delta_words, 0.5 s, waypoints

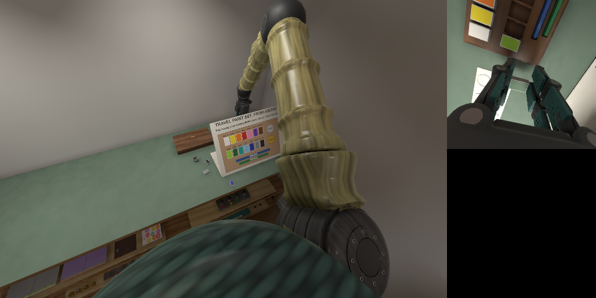R 122 660 862, 0 100 -2, 45 -1 -89, 29. Base. Head -33 48. Camera 727, 0 74 67, 100 0 0

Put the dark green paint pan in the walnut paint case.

R right 56 down 10 away 58 cw 3 close 8 B500500500
